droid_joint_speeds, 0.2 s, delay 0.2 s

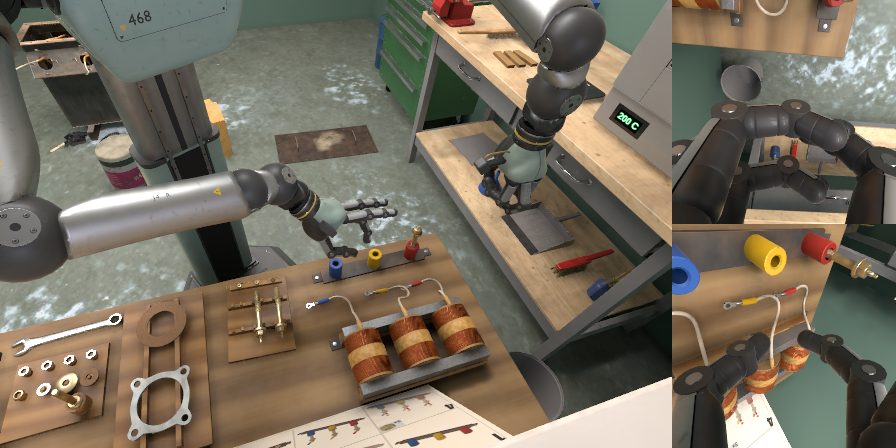R joints 59 22 -102 104 -17 -48 59, 489 111 139, 50 48 -72, 14 78 61, 22, tips 0 -21 145, 23 103 129, 0 19 146, -23 103 129. L joints 97 31 -116 61 -73 16 94, 655 321 256, 0 0 -100, -89 45 0, 18, tips 0 19 129, 23 22 97, 0 -17 131, -23 22 98. Torso joints 895. Base. Camera 778 -255 762, -45 46 -77, 69 72 3

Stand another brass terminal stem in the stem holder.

[0.47, -0.07, -0.20, 0.04, -0.88, 0.38, -0.56, 0.83, 0.000, 0.000, 0.000, 0.000, 0.000, 0.000, 0.000, 0.000, 0.000, 0.000, 0.000, 0.000, 0.01, 0.00, 0.00, 0.01, -0.01, 0.00, 0.00, 0.86, 0.000, 0.000, 0.000, 0.000, 0.000, 0.000, 0.000, 0.000, 0.000, 0.000, 0.000, 0.000, -0.005, 0.000, 0.000, 0.00]
